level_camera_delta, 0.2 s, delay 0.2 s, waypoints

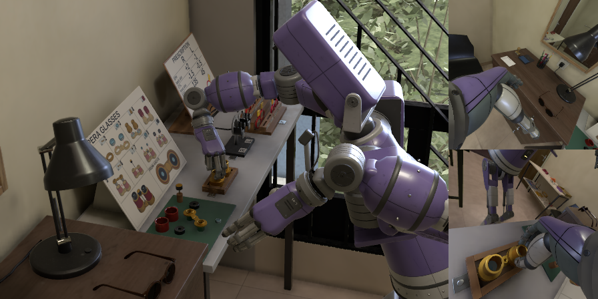R -50 1114 1922, 1 100 0, 36 0 -93, 27, tips 15 26 125, 24 68 125, 6 68 126, -10 41 66. L 32 786 1180, -39 67 63, 72 -20 66, 96, tips 15 12 123, 21 -106 124, 4 -106 125, -13 -107 122. Base. Camera 1169, -1 48 88, 100 2 0

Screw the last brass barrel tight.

R500501500501525500482t501514496i500494499m500494498r500500498 L500500500 B500500500
